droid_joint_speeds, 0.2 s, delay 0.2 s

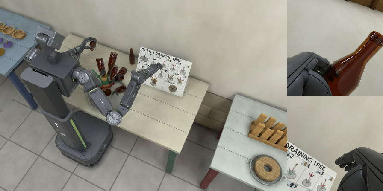R joints -47 50 67 127 53 -48 20, 389 -539 339, 52 -17 -84, 80 -26 55, 81, tips 12 -10 103, 17 88 105, 4 89 105, -10 90 103, -24 88 86. L joints 12 34 -40 101 26 30 29, 507 53 232, 56 -82 -13, -33 -7 -94, 39, tips 12 -13 104, 17 -64 105, 3 -65 105, -10 -67 102, -23 -67 92. Torso joints 707. Base. Camera -628 -969 1727, 48 25 -84, 44 -90 -1

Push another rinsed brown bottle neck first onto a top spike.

[0.00, 0.00, 0.00, 0.00, 0.00, 0.00, 0.00, 0.00, 0.000, 0.000, 0.000, 0.000, 0.000, 0.000, 0.000, 0.000, 0.000, 0.000, 0.000, 0.000, 0.000, 0.000, 0.000, -0.04, 0.06, -0.02, 0.46, -0.65, 0.31, -0.70, 0.70, 0.000, 0.000, 0.000, 0.000, 0.000, 0.000, 0.000, 0.000, 0.000, 0.000, 0.000, 0.000, 0.000, 0.000, 0.000, 0.000, 0.000, 0.000, 0.00]
